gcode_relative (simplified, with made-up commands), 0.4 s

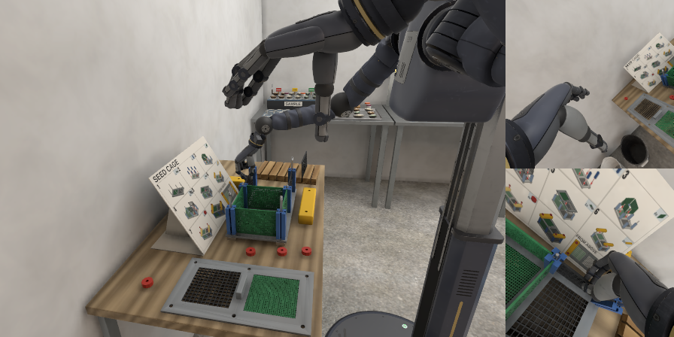R 593 -250 112, -19 3 -98, 98 11 -18, 2, tips 16 38 124, 21 56 123, 3 54 121, -10 40 66, -22 39 60. L 360 470 551, 29 -9 -95, -91 27 -30, 96, tips 15 12 123, 21 -106 124, 4 -106 125, -13 -107 122, -28 -104 102. Base. Camera 305 863 647, 22 -89 -40, -97 -22 -3

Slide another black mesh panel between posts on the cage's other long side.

T1 G91 G1 X-12.4 Y-17.2 Z45.7 A-0.1 B-0.3 C-0.7 S4.8
T1 M100 (thumb) -0.1 -2.7 0.1
T1 M100 (index) 0.6 1.6 0.6
T1 M100 (middle) 0.4 1.0 1.1
